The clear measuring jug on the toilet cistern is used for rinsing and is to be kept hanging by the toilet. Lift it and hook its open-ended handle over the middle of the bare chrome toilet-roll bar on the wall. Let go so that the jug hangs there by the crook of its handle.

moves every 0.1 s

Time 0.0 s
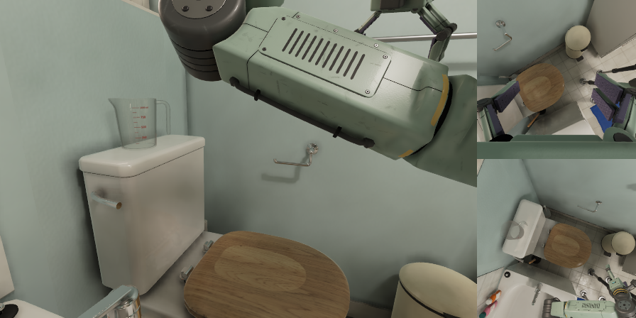C515 R577489378522590536566514426120e493486332

R500500500500500500460
R494500502499497500460
R485500505498493500460
R473500509497488500460
R464500511496484500460e494501482
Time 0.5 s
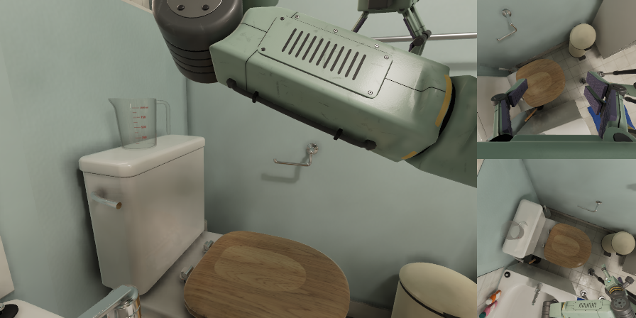C515 R569489381518592536574511434094e492487329

R459499513495482500460e494499478
R457499514495481500460e496497479
R458500514496481500500e497498482
R457499514497480501500e498496484
R458499513497480501500e499495486
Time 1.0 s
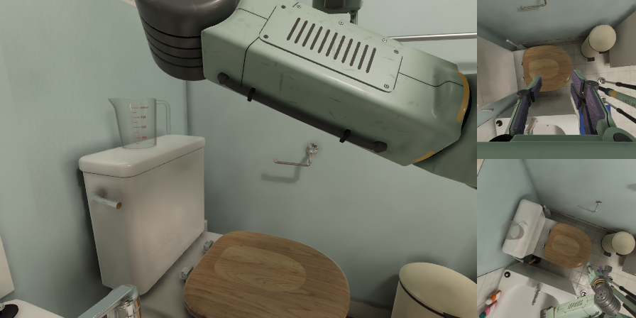C515 R547489388507594533592507462050e490486319

R457500514497479501500e500494487
R458500514498480501500e500495487
R458500514499480502500e501494490
R457500514499480502500e502493492
R457500514499480502500e502494494
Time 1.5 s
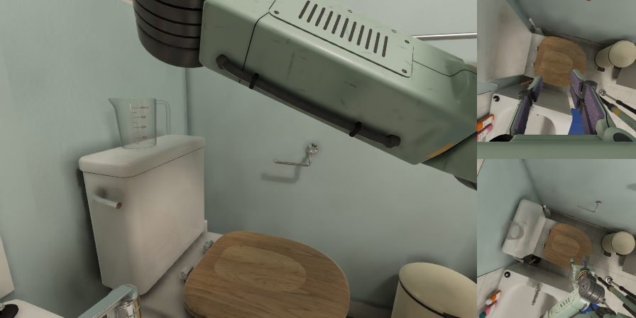C515 R525489394494595529600507497050e490483314

R457500514500480501500e502494495
R458500514501480502500e502493497
R458500514501480502500e503493498
R457501515501480502500e503493500
R457501514502480502500e503494502
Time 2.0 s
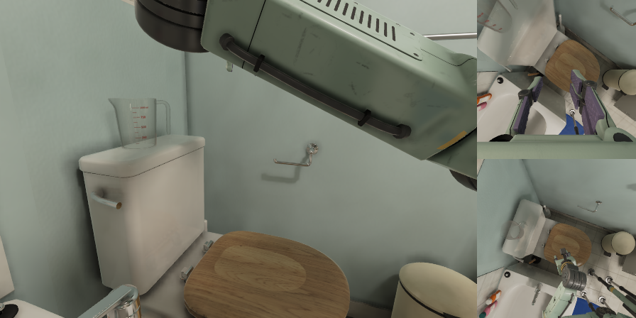C515 R502489401483595525594509532050e492480313

R458500514503481503500e503494504
R458501514503480503500e503495506
R458502514503481503500e503495508
R458501515504481503500e503496509
R458501515504481503500e504496511
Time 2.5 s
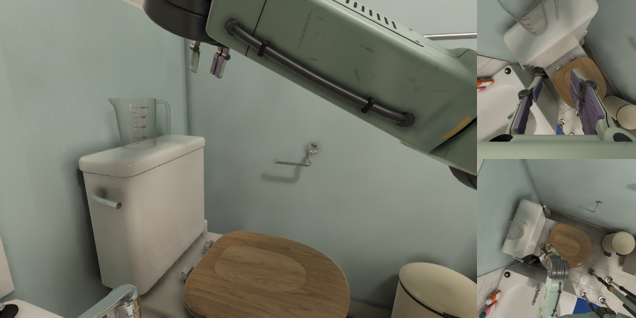C515 R480490408471593521577510563050e493478316

R458502515505480503500
R457503515505480504500
R458503515505481504500
R458503515506481504500
R458504515507482504500e504500517
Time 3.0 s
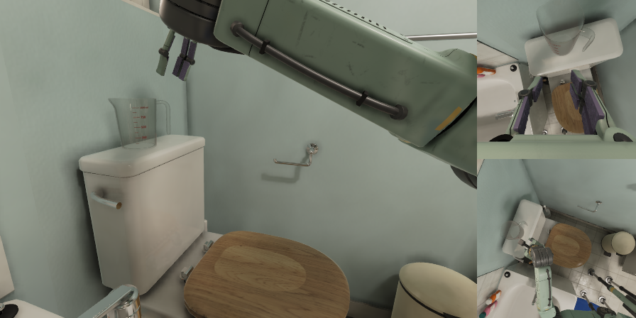C515 R458492415459590516550507586050e495478324

R458505514507482504500
R459505515507482505500
R459507515507482505500
R462508514507483505500
R468508512507486504500
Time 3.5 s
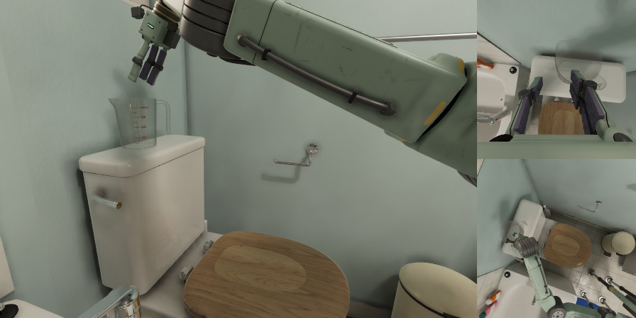C515 R437495421449585511521499598050e497480336

R474508510506489504500
R480508508505491503500
R488505506503495502500
hold
hold
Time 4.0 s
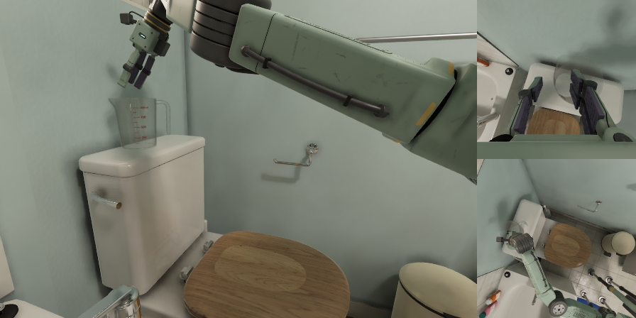C515 R429498423445583510510494599050e499483342

hold
R499502500
R497509500
R494518500500499500500e496506493
R492526500
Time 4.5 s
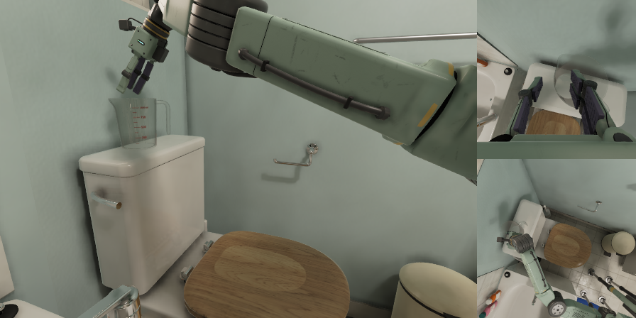C515 R428503423445583510510494599050e498484341

R491529501
R491526501
R492522501
R495515501
R497511500
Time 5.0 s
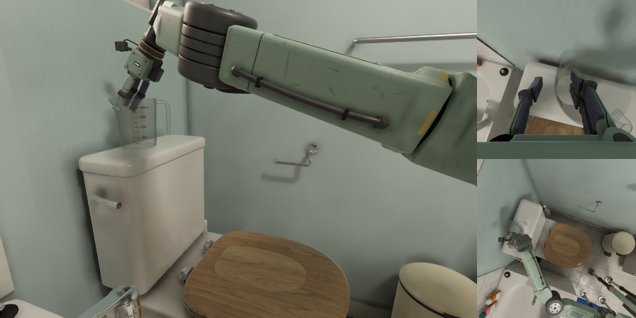C515 R424514424445583510509494599050e495490340

R498506500
hold
hold
hold
R500500500501500500460
R500500500501500500460
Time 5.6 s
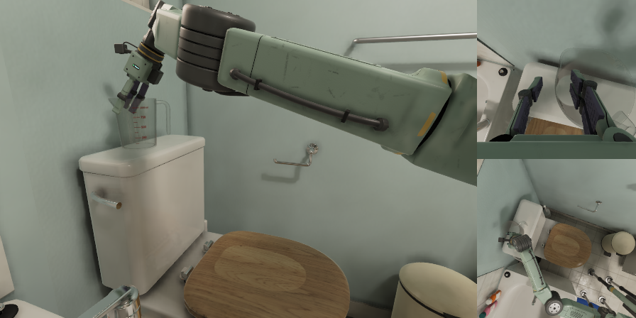C515 R424515424445583511510493599049e494491339

R500500500500500500460
R500500500499500500460
R500500500500500500461
hold
hold
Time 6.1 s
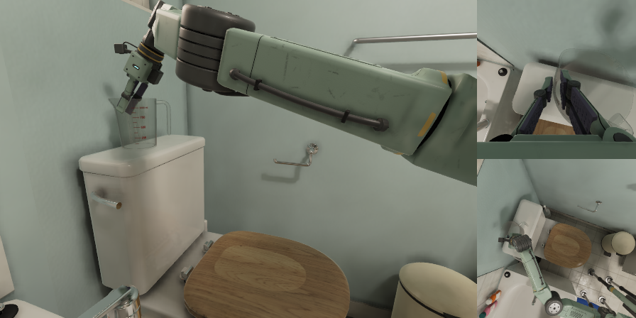C515 R424515424445583511510493599013e494491339

hold
hold
hold
R501500501500500500500
hold
